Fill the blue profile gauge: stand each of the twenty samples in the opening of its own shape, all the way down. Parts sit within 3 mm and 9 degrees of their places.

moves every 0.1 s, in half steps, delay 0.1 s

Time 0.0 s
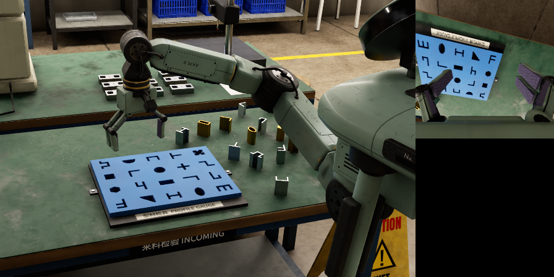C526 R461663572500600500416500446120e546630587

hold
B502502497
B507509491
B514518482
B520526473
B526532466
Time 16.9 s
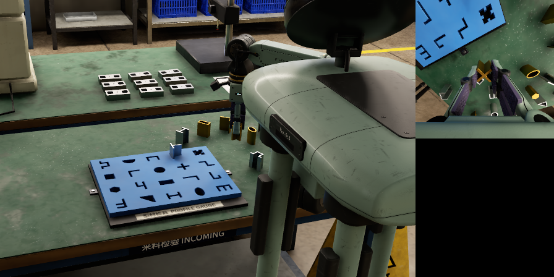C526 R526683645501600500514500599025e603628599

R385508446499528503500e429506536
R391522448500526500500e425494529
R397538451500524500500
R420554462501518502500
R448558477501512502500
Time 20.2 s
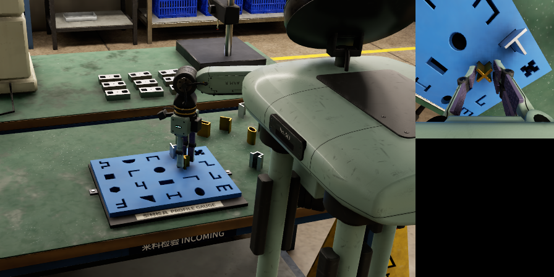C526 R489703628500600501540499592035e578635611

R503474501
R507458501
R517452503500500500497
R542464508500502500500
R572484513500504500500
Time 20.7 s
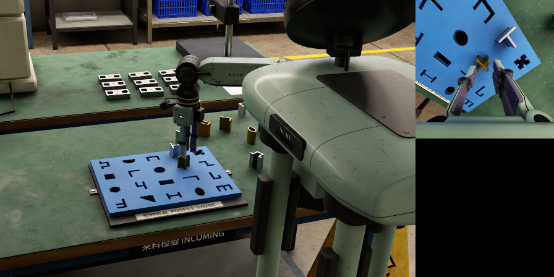C526 R492694628500600501540499592032e580632609

R601496518498506501500
R620500520498508501500
R624500520500508500500
R625500522499506498500
R631500523499506498500
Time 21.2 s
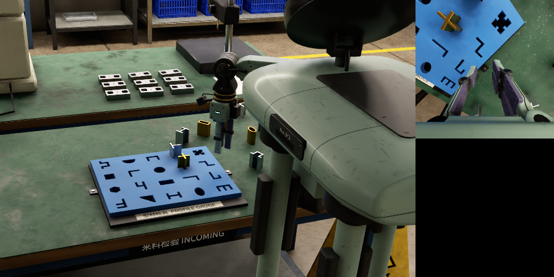C526 R521693633499600501546500589032e602631600

R628502523499506498500
R628500523499508498500
R625500522499508498500
R625500522499506498500
R628500523499506498500
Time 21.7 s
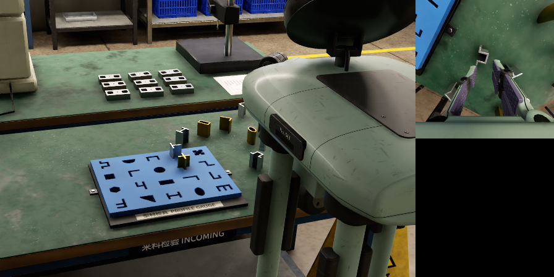C526 R554693639499600500551500586032e624634584

R630500522500508500500
R625500522500508500500
R628500523501508497500
R628500523501506497500
R620502520499506498500
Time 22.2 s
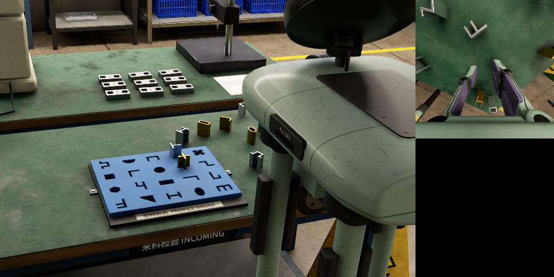C526 R588693645500600500557500582032e635637570

R614502521499506498500
R584502516502506499500
R559504510
R531510504
R511516504499500498500
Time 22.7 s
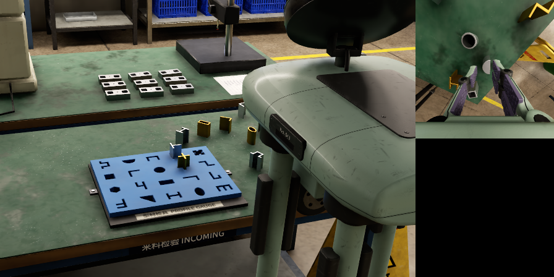C526 R611693649499600501560500580032e639640563

hold
hold
hold
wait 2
R499506498
R499514498
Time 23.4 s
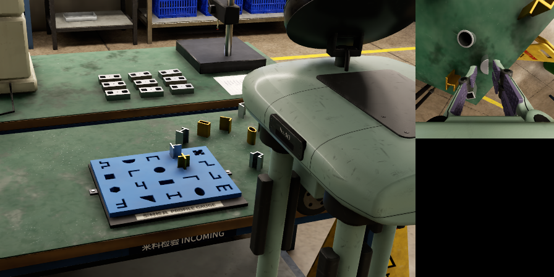C526 R611695649500600500560500580032e639641564

R499526498
R500534500
R500534500
R500530500500500500493
R500520500
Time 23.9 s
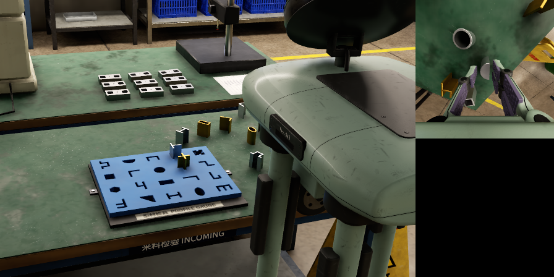C526 R611702649500600500560500580032e640644563

R500512500
hold
R500502500
R500500500500500500484
hold
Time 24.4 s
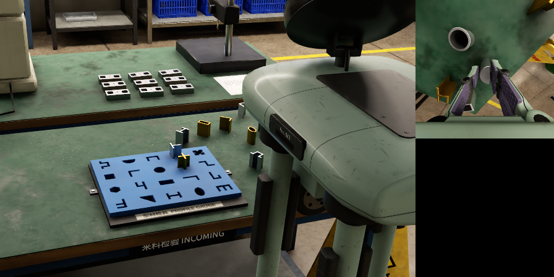C526 R611705649500600500560500580025e641645563

R500500500
hold
hold
hold
hold
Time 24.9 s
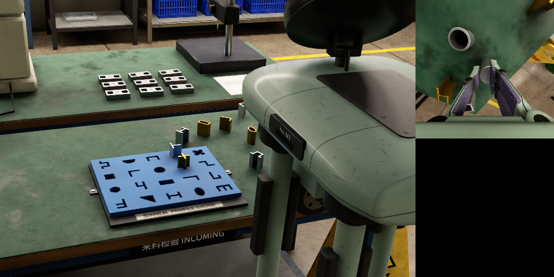C526 R611705649500600500560500580018e641645563

hold
R500490500
R499476498
R497448499
R490424498
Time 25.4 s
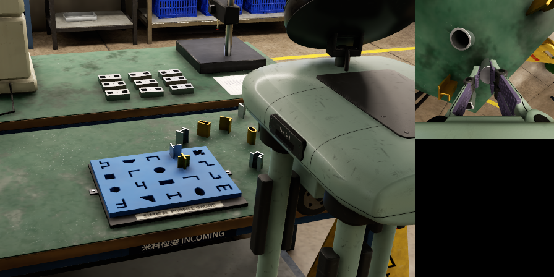C526 R611703649500600500560500580018e640644563

R467414497500494500500
R439422495500490500500
R409448492500484500500
R385472489500480500500
R372492486500478500500
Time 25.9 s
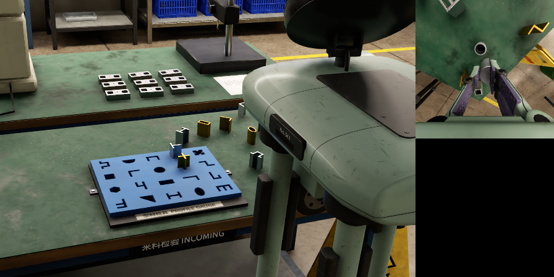C526 R600684648500600501555499584018e637635566

R370498487498478501500
R370500487498476501500
R370500487500476500500
R370500487501478502500
R366500487501478502500
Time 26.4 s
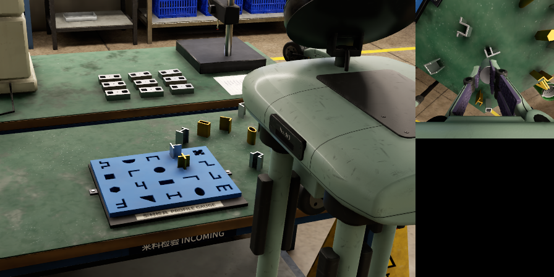C526 R566683644501600500536500593018e627632579

R368500488501476502500
R368500488500476500500
R372500486498478501500
R372500486499478503500
R372500486501478502500
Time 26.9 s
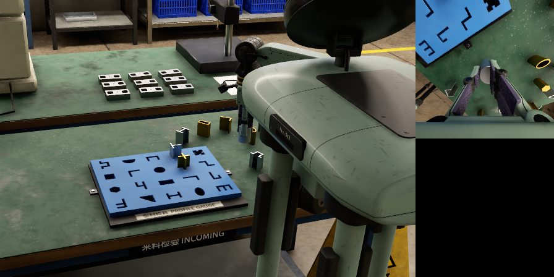C526 R531683641501600500516500599018e608630596

R368498488501476502500
R371500489501478502500
R372500486501478502500
R370500487500478500500
R370500487500476500500
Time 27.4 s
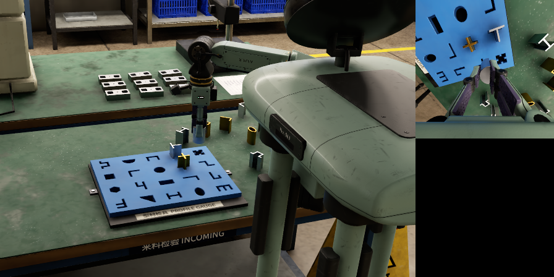C526 R497683637500600500495500600018e582630608

R373502488503476501500
R373504488504478503500
R373520488501478502500
R383538490501480502500
R407556493501484502500
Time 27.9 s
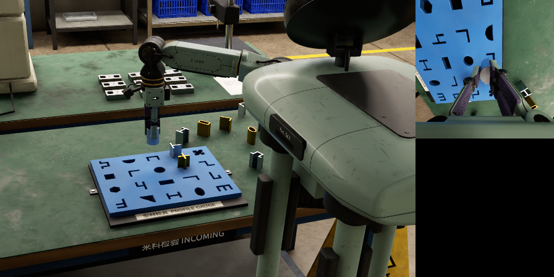C526 R463685634501600500475500597018e550633612

R440558497501490502500
R470544499501494502500
R492526502
R500512500
hold
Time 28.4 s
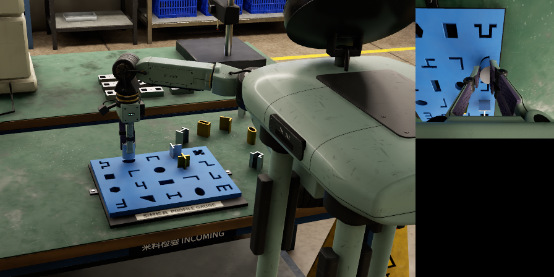C526 R448697632500600500466500594018e536640611

R501500502
hold
R500498500
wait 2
R500500500
R500502500
R500504500
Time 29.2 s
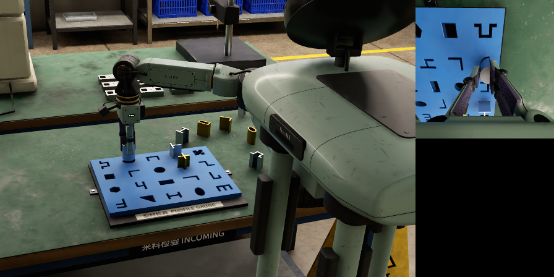C526 R448697632500600500466500594018e536640611

R500506500
R500508500
R500510500
R500508500
R500508500
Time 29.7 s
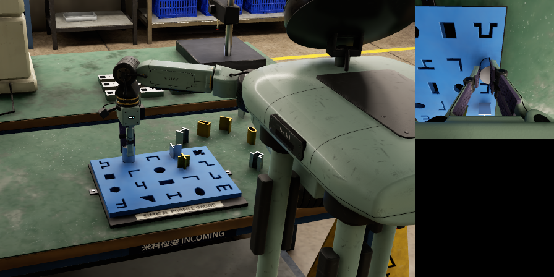C526 R448699632500600500466500594018e536641611

R500510500
R500510500
R500510500
R500510500
R500508500
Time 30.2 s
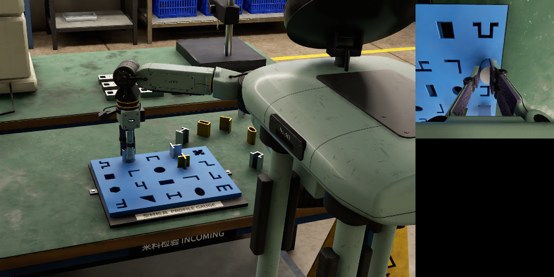C526 R448702632500600500466500594018e536642612

hold
hold
R500502500500500500510
R500502500500500500509
hold
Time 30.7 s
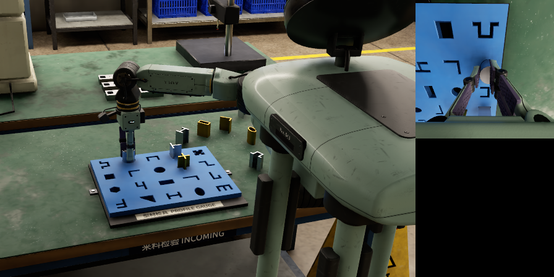C526 R448702632500600500466500594019e536643612

hold
R500498500
hold
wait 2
R500490500
R501476502
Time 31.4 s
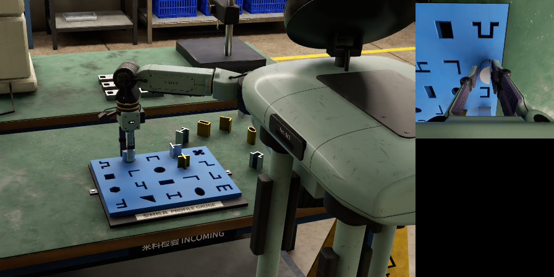C526 R448702632500600500466500594027e536643612

R505458502
R514450506500500500513
R539462519
R565484532
R591498546500502500500
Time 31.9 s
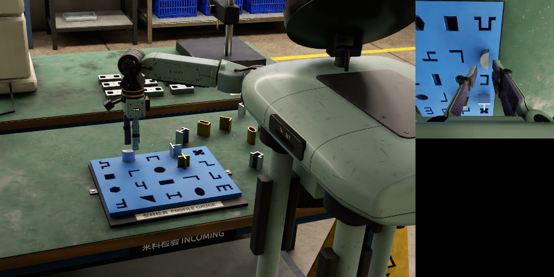C526 R454693635500600500466500594034e539638611

R604500550
R616500556
R618500557
R615500554
R615500554
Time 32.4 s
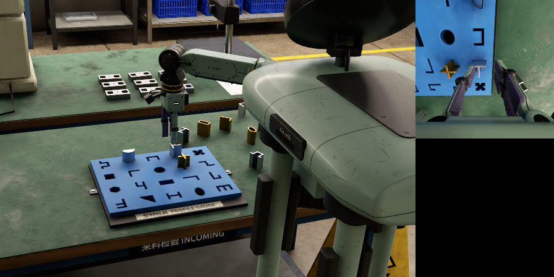C526 R482693649499600501467499594040e563637613

R616500556
R616500556
R617500558499502498500
R616500556
R616500556
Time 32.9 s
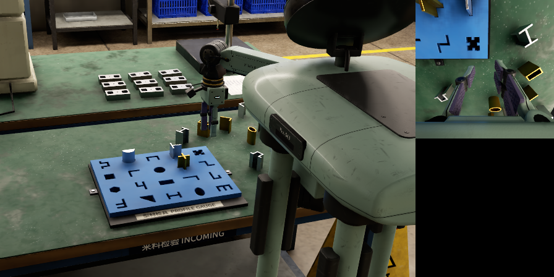C526 R512693663500600500467500595040e584638610

R615500554
R617500555
R613500555
R617500558
R614500557
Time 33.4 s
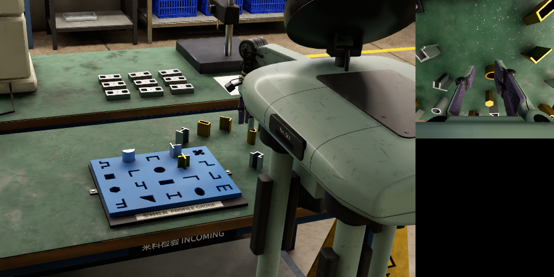C526 R543693678500600500468500595040e596640606

R612500553
R602500547
R580504538502502499500
R551506526
R525512514
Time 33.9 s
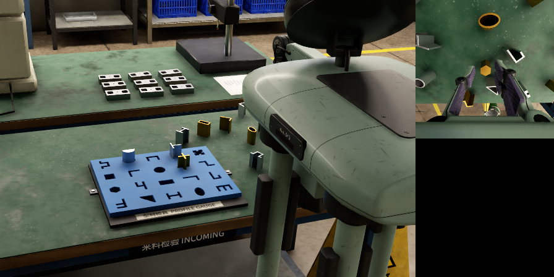C526 R568693690500600500468500595040e599643606

R507514505
R498510501
hold
R500500500
hold
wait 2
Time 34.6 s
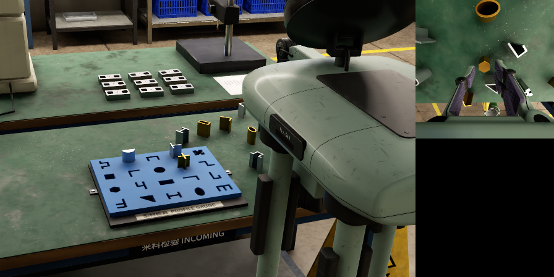C526 R570695691500600500468500595040e599644606

R500506500
R500514500
R501526497
R501532497
R500534500
R500530500500500500492
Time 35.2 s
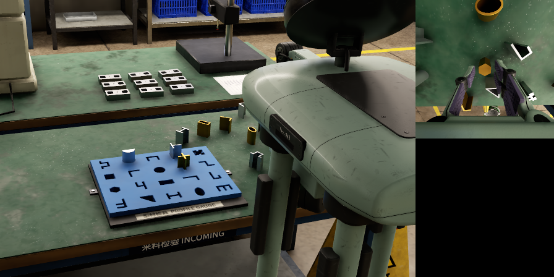C526 R570700691500600500468500595040e600646606

R500520500
R500512500
hold
hold
R500500500500500500483
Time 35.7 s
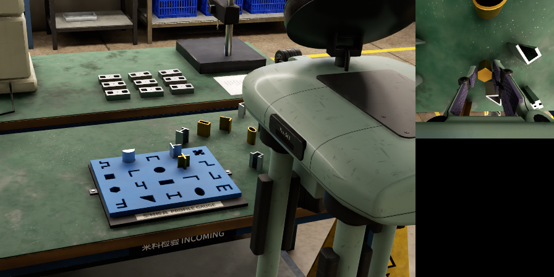C526 R570705691500600500468500595032e601648606

hold
hold
hold
hold
hold
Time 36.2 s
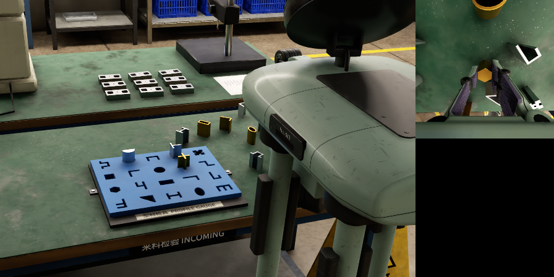C526 R570705691500600500468500595025e601648606

hold
hold
R497492499
R493476495500502500500
R474448480500504500500
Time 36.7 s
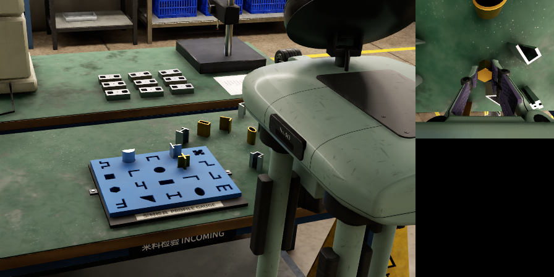C526 R570704691500600500469500595025e601648606

R454424463500506500500
R429414444500508500500
R411422431498510501500
R400446423498510501500
R399474421498510501500
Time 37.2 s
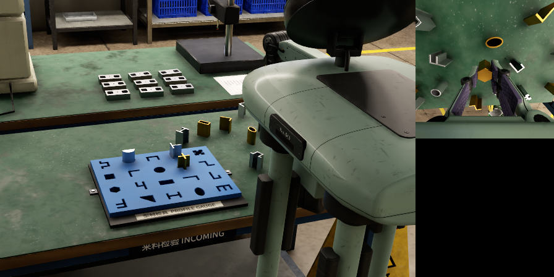C526 R556687680500600501474499597025e602638603

R396492418498512501500
R397498420498512501500
R396500418498512501500
R396500418498512501500
R397500420498512501500
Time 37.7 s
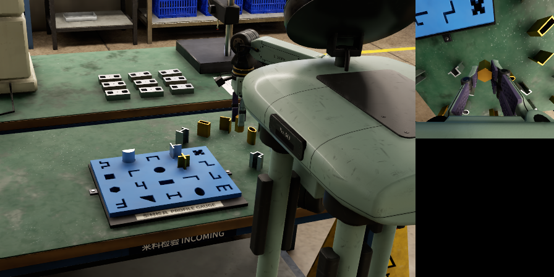C526 R529683659501600501484499599025e599632602

R399500424498510501500
R397500420499510503500
R399500419501512502500e444502522
R399498419500512500500e435514526
R397500420498512501500
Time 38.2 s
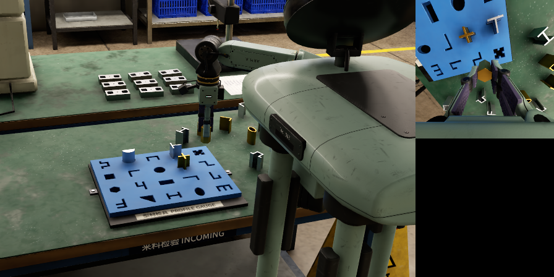C526 R503683638500600501495499600025e587629606

R398500422498512501500
R397500420500512500500
R399500421500510500500e411496509
R397500420499510503500e406522514
R397500420499512503500e401520508
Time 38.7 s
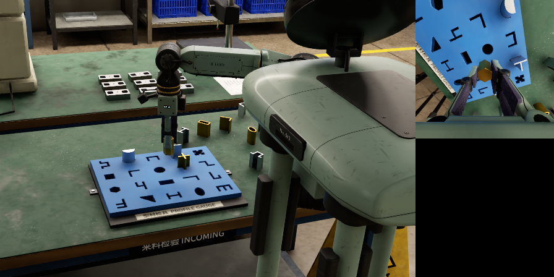C526 R476683617501600500505500600025e565628610

R399506421500512500500
R402520422500512500500
R410538429501510502500
R430554446501508502500
R452558464
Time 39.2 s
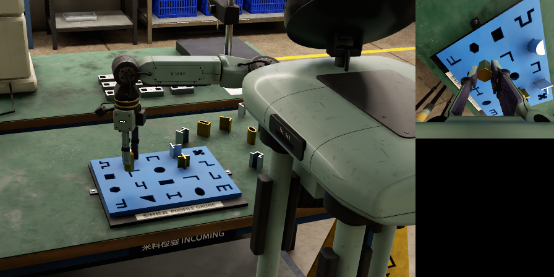C526 R450688596501600500515500599025e539632609

R475546481499502503500
R492526493
R501510502
hold
hold
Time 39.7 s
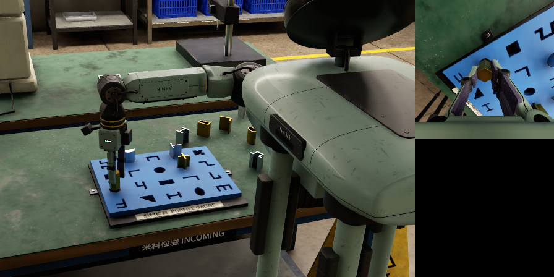C526 R443697591500600500518500598025e532636609

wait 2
R500500500
R500502500
R500504500502500499500
R500506500
R500506500
R500508500
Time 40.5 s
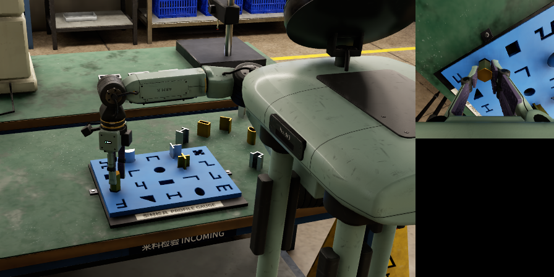C526 R444698591500600501518499598025e532636609

R500510500
R500510500
R501510502
R501510502
R500510500
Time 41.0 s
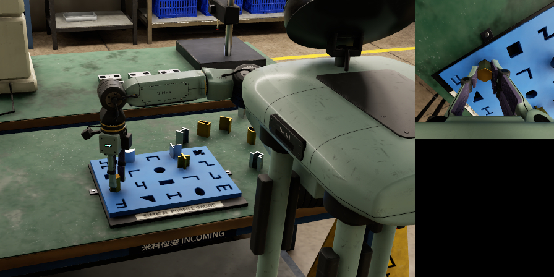C526 R444701591500600501518499598025e532637609

R500510500
R500506500
hold
hold
R500504500499500498510
R500502500499500498509
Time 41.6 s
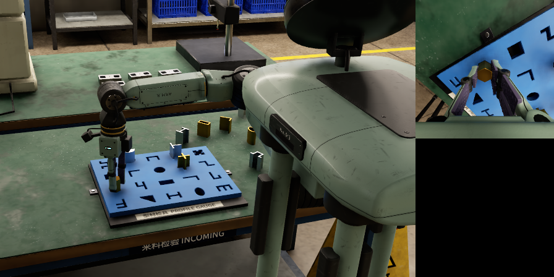C526 R443702591500600501518499598025e532638609

hold
hold
hold
hold
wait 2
R500488500
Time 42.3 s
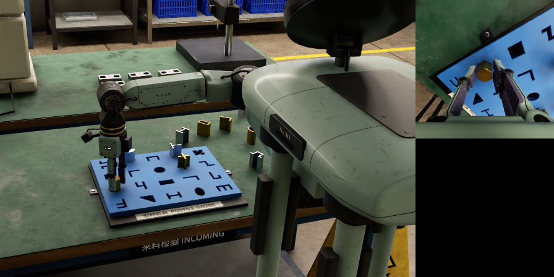C526 R443703591501600500518500598034e532638609

R503474501
R508458503
R518452504500502500506
R545464509
R577484515500504500500
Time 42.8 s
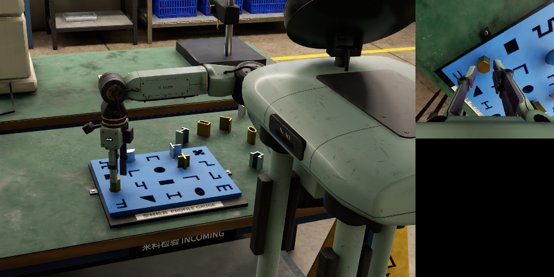C526 R445695592501600500518500598034e534634609

R607498522500504500500
R623500525500504500500
R630500526500506500500
R632500525499506498500
R632500525499504498500
